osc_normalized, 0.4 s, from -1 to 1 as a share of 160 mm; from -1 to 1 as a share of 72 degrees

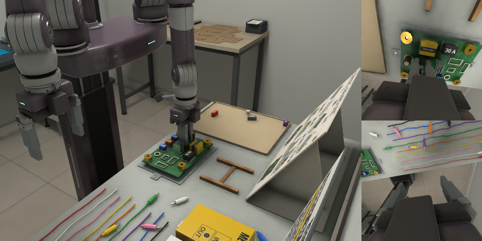R 299 -428 244, 0 1 -100, 0 -100 -1, 94. L 349 -27 46, 0 0 -100, -1 -100 0, 16. Base. Camera 833 -739 606, -50 71 -50, 82 57 -2

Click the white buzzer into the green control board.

[0.000, 0.000, 0.000, 0.000, 0.000, 0.000, -1.00, -0.001, 0.001, 0.008, 0.000, 0.000, 0.000, 0.33, 0.000, 0.000, 0.000]
